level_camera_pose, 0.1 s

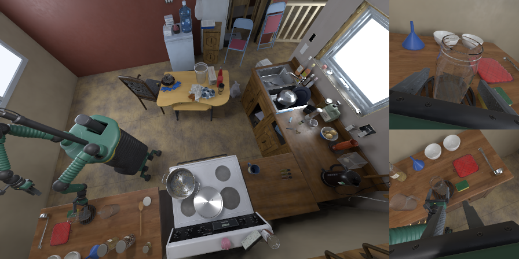R -1331 1063 -65, 1 88 -48, -100 3 3, 40. L -1221 1414 -255, -17 42 -89, -98 0 18, 110. Base. Camera 1528, -6 92 39, 100 7 0
R167766234501588452400503503040 L195853186483542411402500518110 B500500500

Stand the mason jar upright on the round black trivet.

R167766234501588452400502503040 L196851195483542411402500518110
